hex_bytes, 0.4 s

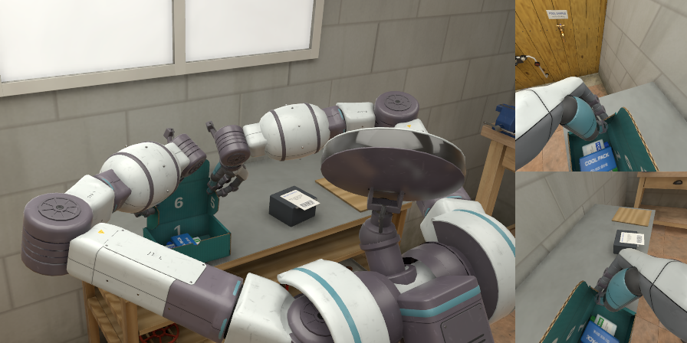R -86 780 1432, -55 81 21, 70 31 64, 0, tips 21 46 153, 29 65 155, 7 66 154. L -255 780 1326, 2 80 60, 85 -33 41, 0, tips 22 -46 153, 31 -65 154, 6 -67 154. Base. Camera 1784, 2 45 89, 100 -5 0

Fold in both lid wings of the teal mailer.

7538867C37FB9C479AFFF8008008008008008008008008007097EA8137DF9838B2FFF8008008007F68137F98008008007FF801803
